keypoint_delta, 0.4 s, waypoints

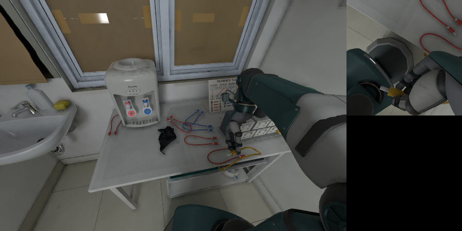R 217 357 221, -7 46 -89, -2 89 46, 8, tips 15 33 124, 20 57 125, 3 56 125. Base. Camera 1397, 0 66 75, 100 0 0

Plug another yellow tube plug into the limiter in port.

R614486492396524549411508538t502515495i500490496m501494497 B500500500
